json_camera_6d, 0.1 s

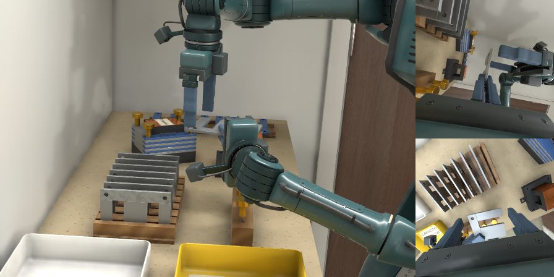R -15 -48 1271, -5 94 33, 30 -30 91, 97. L 31 -10 1237, -23 -33 92, 4 -94 -32, 5. Base. Camera 553, 5 -95 -32
{"right": {"position": [-0.015, -0.048, 1.271], "rotation": [-0.954, -0.138, 0.267, 0.297, -0.298, 0.907], "gripper": 0.097}, "left": {"position": [0.031, -0.010, 1.237], "rotation": [-0.973, 0.035, -0.227, 0.042, -0.945, -0.325], "gripper": 0.005}, "base": [0.000, 0.000, 0.000]}

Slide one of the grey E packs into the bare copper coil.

{"right": {"position": [-0.017, -0.039, 1.274], "rotation": [-0.956, -0.135, 0.259, 0.289, -0.299, 0.909], "gripper": 0.097}, "left": {"position": [0.031, -0.010, 1.237], "rotation": [-0.973, 0.035, -0.227, 0.042, -0.944, -0.328], "gripper": 0.000}, "base": [0.000, 0.000, 0.000]}
